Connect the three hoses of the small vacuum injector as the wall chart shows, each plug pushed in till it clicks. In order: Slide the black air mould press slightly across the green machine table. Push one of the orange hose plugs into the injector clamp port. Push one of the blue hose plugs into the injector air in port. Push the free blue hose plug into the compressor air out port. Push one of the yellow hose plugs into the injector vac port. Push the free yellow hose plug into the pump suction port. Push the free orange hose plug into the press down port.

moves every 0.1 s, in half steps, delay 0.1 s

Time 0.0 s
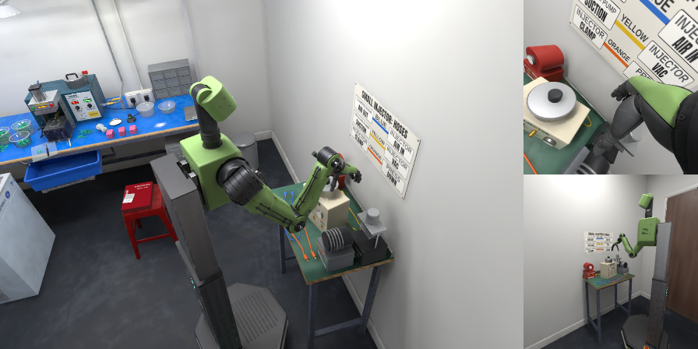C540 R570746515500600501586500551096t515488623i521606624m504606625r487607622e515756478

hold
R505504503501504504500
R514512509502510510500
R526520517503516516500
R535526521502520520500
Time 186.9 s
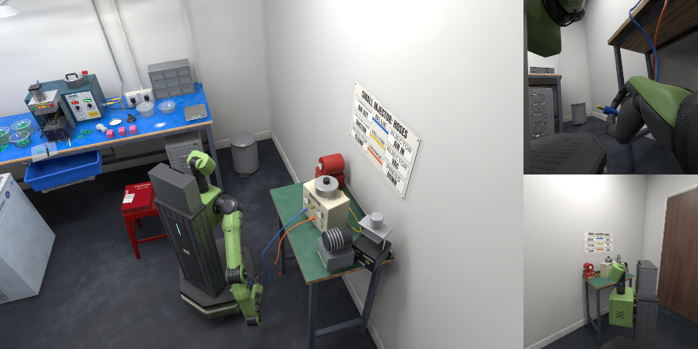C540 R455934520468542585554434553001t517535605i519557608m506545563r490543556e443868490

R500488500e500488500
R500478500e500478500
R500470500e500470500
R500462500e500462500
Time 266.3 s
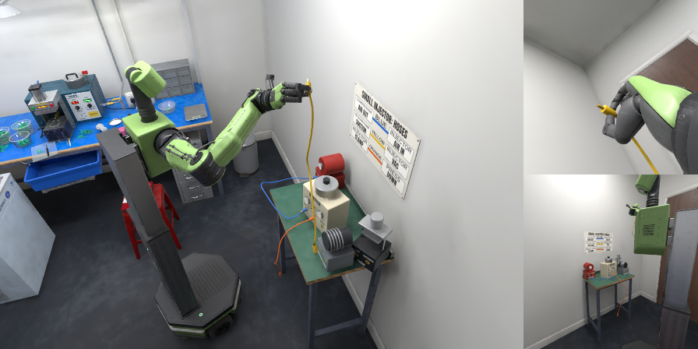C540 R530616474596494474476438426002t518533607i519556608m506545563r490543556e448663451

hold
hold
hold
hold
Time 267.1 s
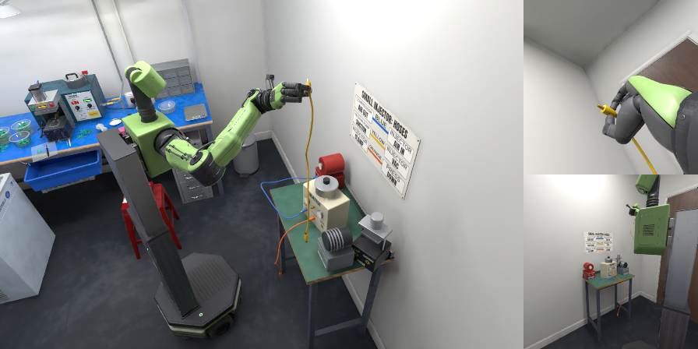C540 R530616474596494474476438426002t518533607i519556608m506545563r490543556e448663451

hold
hold
hold
hold
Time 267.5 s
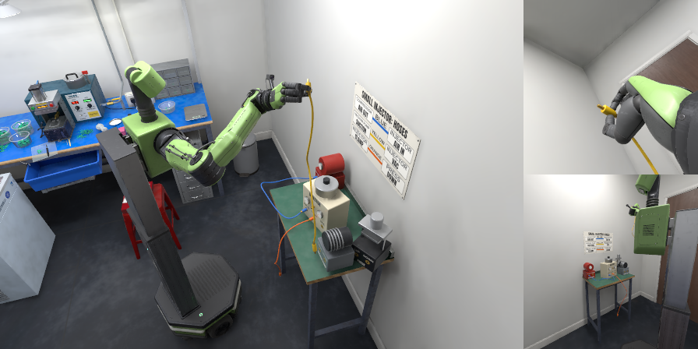C540 R530616474596494474476438426002t518533607i519556608m506545563r490543556e448663451

hold
hold
hold
hold
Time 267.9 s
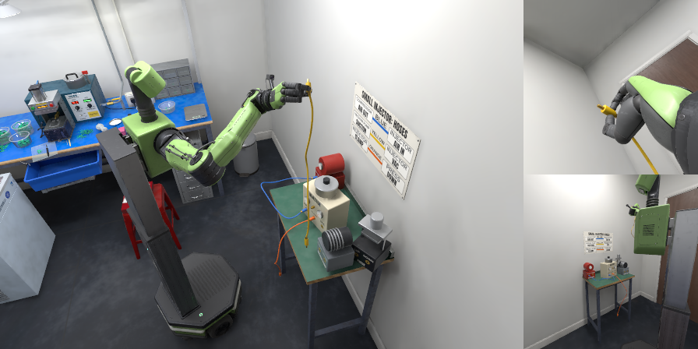C540 R530616474596494474476438426002t518533607i519556608m506545563r490543556e448663451

hold
hold
hold
hold
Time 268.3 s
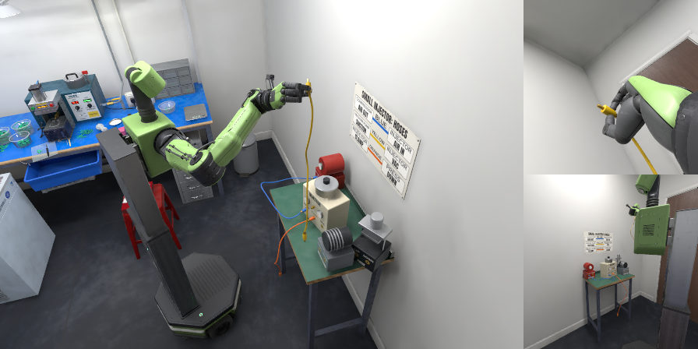C540 R530616474596494474476438426002t518533607i519556608m506545563r490543556e448663451

hold
hold
hold
hold
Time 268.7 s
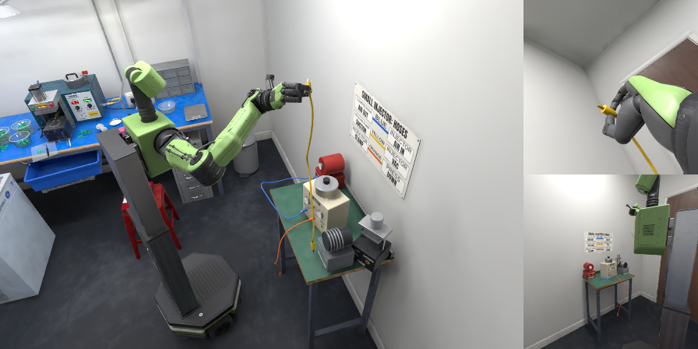C540 R530616474596494474476438426002t518533607i519556608m506545563r490543556e448663451

hold
hold
hold
hold
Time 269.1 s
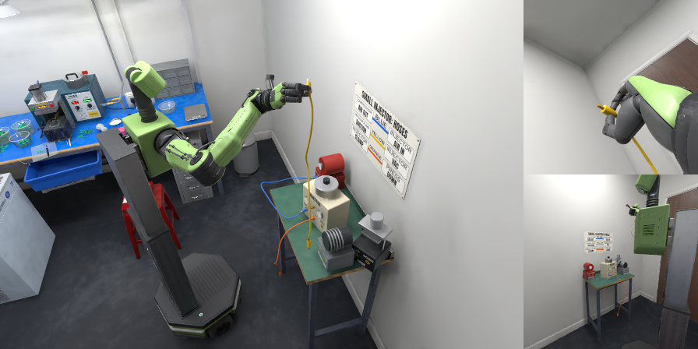C540 R530616474596494474476438426002t518533607i519556608m506545563r490543556e448663451

hold
hold
hold
hold
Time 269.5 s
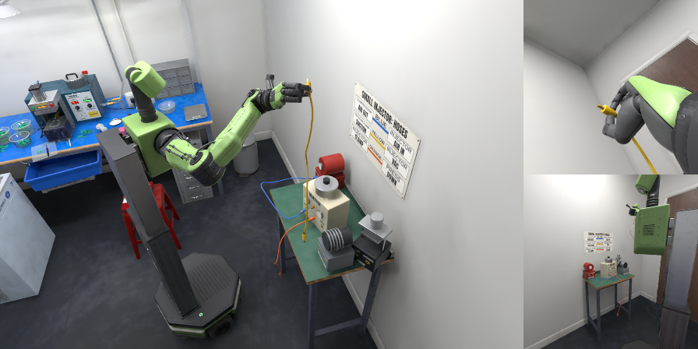C540 R530616474596494474476438426002t518533607i519556608m506545563r490543556e448663451

hold
hold
hold
hold
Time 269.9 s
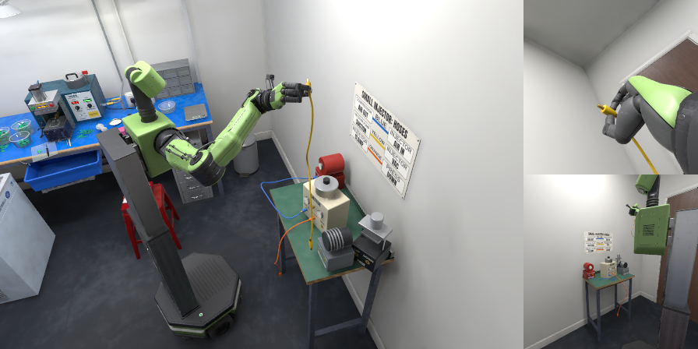C540 R530616474596494474476438426002t518533607i519556608m506545563r490543556e448663451

hold
hold
hold
hold
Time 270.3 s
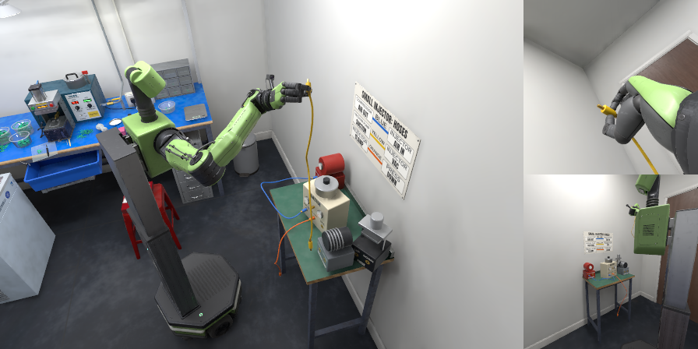C540 R530616474596494474476438426002t518533607i519556608m506545563r490543556e448663451

hold
hold
hold
hold
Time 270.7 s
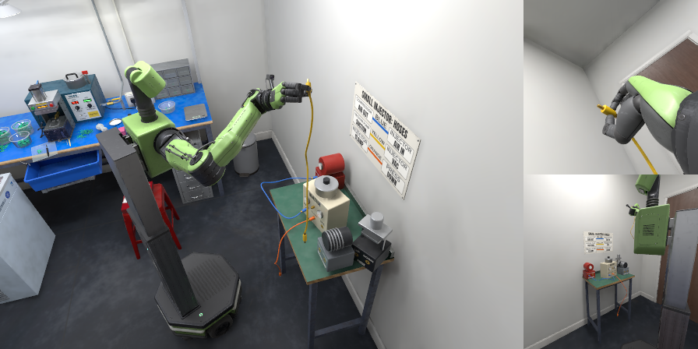C540 R530616474596494474476438426002t518533607i519556608m506545563r490543556e448663451

hold
hold
hold
hold
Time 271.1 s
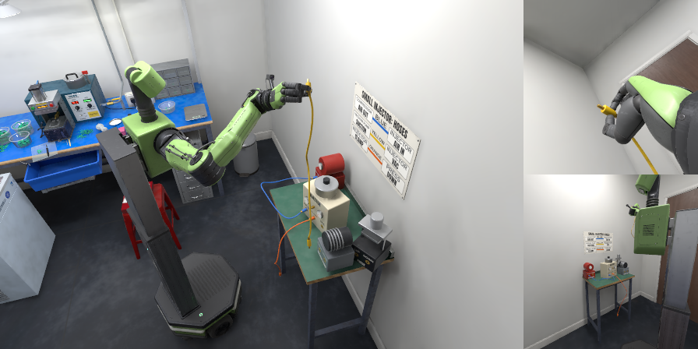C540 R530616474596494474476438426002t518533607i519556608m506545563r490543556e448663451

hold
hold
hold
hold
